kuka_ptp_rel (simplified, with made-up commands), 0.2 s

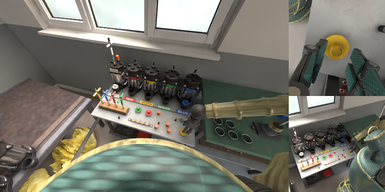R joints 109 63 34 137 -114 -58 2, 444 -299 81, 0 0 -100, 96 -26 0, 44. Torso joints 660. Base. Camera 127 1 824, 64 2 -77, 3 -100 0

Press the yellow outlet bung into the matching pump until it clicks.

PTP_REL {A1 -1.66, A2 -0.86, A3 -0.26, A4 -0.79, A5 -1.64, A6 1.15, A7 1.08}
